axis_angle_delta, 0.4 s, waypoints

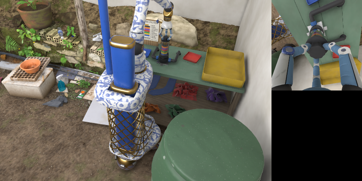R 444 -126 234, 0 -1 -100, 65 -76 1, 36, tips 0 -25 146, 23 14 146, -23 12 146. Base. Camera -1115 -417 1041, 70 25 -66, 33 -94 0

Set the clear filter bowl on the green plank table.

position: 0.2 -0.1 0.3; rotation: 0.00 0.00 1.00 53.9; gripper: 2.2; thumb: 0.0 2.9 -1.6; index: -3.5 -2.4 -2.6; middle: 3.9 -1.8 -2.7
base: 0.0 0.0 0.0
